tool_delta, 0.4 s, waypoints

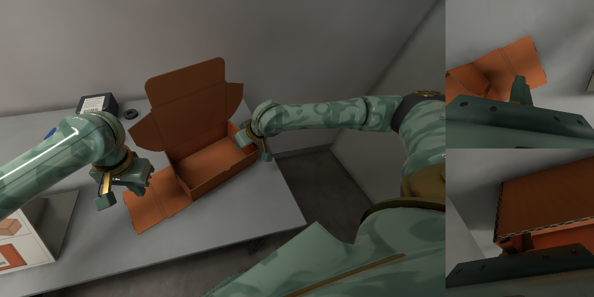R 65 475 411, -27 89 37, -82 -1 -58, 9. L -216 421 200, 0 100 0, -100 0 6, 0. Base. Camera 501, 0 77 63, 100 0 0

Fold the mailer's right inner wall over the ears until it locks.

R511488496500500499497 L525506520500500466501
